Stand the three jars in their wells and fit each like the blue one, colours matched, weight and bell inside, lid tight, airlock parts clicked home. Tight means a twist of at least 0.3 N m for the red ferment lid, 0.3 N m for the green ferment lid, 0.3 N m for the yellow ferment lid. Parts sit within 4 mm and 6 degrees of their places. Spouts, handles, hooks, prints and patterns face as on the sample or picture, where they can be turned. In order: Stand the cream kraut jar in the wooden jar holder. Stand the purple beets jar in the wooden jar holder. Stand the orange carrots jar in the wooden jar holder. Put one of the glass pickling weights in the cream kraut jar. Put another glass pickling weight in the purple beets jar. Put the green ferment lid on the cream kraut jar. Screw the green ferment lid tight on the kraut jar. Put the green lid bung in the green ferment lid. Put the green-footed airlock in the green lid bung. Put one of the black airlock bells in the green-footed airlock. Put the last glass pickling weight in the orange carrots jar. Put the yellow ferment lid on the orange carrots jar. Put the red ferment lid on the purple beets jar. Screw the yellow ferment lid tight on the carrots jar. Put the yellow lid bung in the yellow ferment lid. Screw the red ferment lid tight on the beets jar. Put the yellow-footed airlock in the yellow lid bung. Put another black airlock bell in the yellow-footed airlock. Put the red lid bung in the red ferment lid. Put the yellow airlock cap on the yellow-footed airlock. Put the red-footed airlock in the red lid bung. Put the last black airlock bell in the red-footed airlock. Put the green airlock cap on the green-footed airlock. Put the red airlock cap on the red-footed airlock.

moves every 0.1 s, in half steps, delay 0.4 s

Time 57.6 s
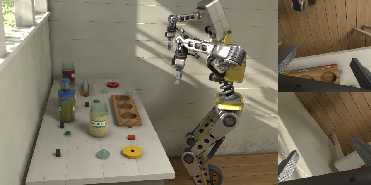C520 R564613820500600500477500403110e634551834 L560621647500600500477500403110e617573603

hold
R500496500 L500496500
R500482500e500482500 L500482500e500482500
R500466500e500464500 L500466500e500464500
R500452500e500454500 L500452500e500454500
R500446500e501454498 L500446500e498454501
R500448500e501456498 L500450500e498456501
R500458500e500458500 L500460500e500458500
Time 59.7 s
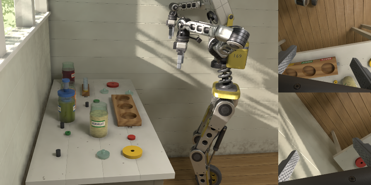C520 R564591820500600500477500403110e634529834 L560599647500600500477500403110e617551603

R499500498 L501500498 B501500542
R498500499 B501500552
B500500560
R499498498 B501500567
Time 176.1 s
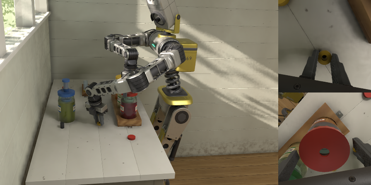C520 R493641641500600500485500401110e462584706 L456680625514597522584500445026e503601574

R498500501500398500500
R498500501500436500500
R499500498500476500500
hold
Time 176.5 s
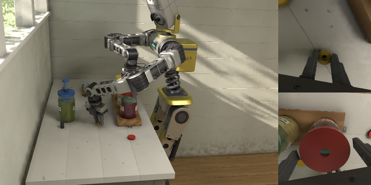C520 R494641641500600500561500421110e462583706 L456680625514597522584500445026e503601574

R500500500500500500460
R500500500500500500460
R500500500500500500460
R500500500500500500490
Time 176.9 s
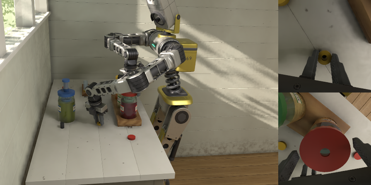C520 R493641641500600500587500451110e462583706 L456680625514597522584500445026e503601574

R500504500500500500490
R500514500500500500490
R500526500500508500500
R500530500500542500500
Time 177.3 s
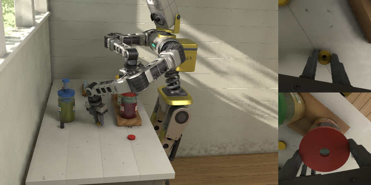C520 R493641641500600500587500451090e462583706 L456680625514597522584500445026e503601574

R500530500500578500500e501526502
R500528500501598498500
R500528500501604498500
R500526500499604498500
R500526500499602498500
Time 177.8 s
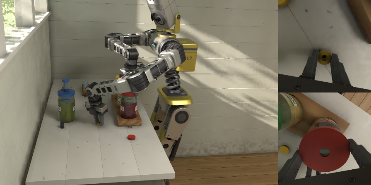C520 R493641641499600499569500428090e463584706 L456680625514597521584500445026e503601575

R500526500499602498500
R500526500499604498500
R500526500499604498500
R500524500500604500500
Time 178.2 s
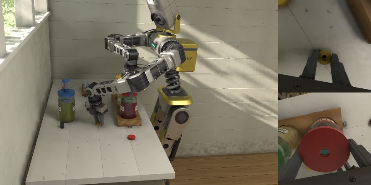C520 R493641641499600500502500400090e463585706 L456680625514597522584500445026e503601574

R500524500500604500500e502526501
R500524500500602500500
R500524500500602500500
R500524500500600500500
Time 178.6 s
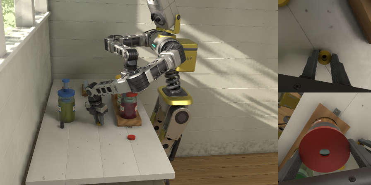C520 R493641641500600500434500425090e463586706 L456680625514597521584500445026e503601574

R500524500500584500500
R500522500500566500500
R500522500500558500500
R500522500499556498500
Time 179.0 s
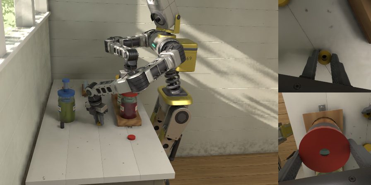C520 R493641641500600500401500489090e463589706 L456680625514597521584500445026e503601574

R500522500499556498500
R500522500502552499500
R500522500501534498500
R500522500501516498500
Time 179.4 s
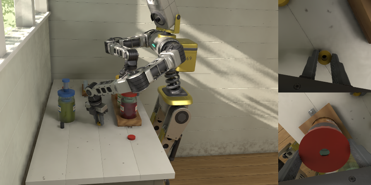C520 R493642641500600499406500533090e463590707 L456680625514597521584500445026e503601574

hold
hold
hold
hold
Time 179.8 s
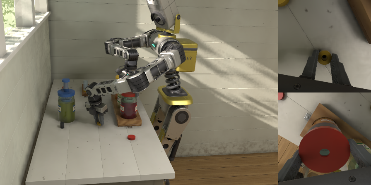C520 R493642641500600500416500554090e463591706 L456680625514597521584500445026e503601574

hold
L498502499
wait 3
R498510499 L499500498
R497502497500504500520 L499498498
R497500497 L499496498
L498494501
L500492500
R502496499 L500492500
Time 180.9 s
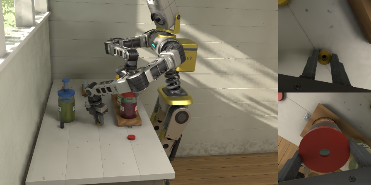C520 R493642641500600500416500554090e463591706 L456680625514597522584500445026e503601574

R500478500 L500492500
R499460502500498500460 L501488502
R494458516500490500460 L500482506
R488466534498482501460 L499478511
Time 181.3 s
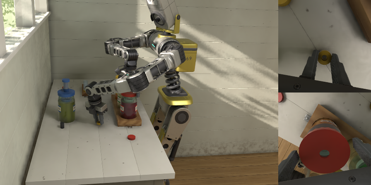C520 R493641641500600500417500556110e463591706 L456679625514597522584500445026e503600574

R485470560496474501480e477496560 L498474515
R484470581496468501500e476492573 L499470519
R486474593498464501500e474468590 L498466523
R485478599500464500500e480466596 L500462529
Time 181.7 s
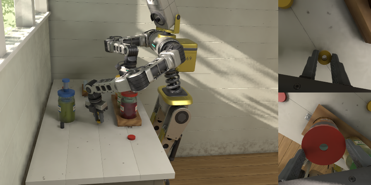C520 R492634643500600499414500552058e461587709 L455675625514597522584500445026e503599574

R484482602500464500500 L497456536
R480488603498464501500 L498454540
R476492604498466501500 L500452546
R472494603498468501500 L501452549
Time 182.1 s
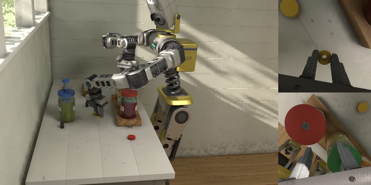C520 R489628660499600497405500530050e456582728 L455669630514597522584500445026e501596574

R467498600500470500500 L501452551
R459502596498472499500 L504452553
R450504592498474499500 L505452559
R443508588496476499500 L508452562
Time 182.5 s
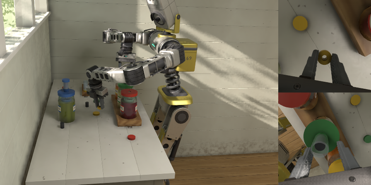C520 R484625682500600495400500505050e457583754 L455659639514597521584500445026e497592578

R435512582496478499500 L511452563
R429516575496480499500 L513452565
R420520565494484500500 L515454571e470472541
R416526558494488500500e539506539 L518456574
